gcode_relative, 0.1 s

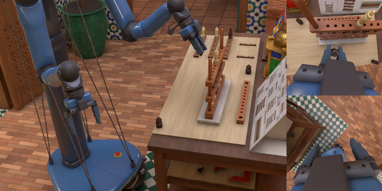R 417 -358 968, 27 -11 -96, -39 -92 0, 94. L 617 202 1069, 52 2 -85, 4 -100 -1, 21. Base. Camera 1334 -1190 1890, -50 66 -55, 83 56 -8

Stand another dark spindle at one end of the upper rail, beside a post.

T2 G91 G1 X7.5 Y-23.0 Z6.2 A-0.1 B0.2 C-1.1 S0.1
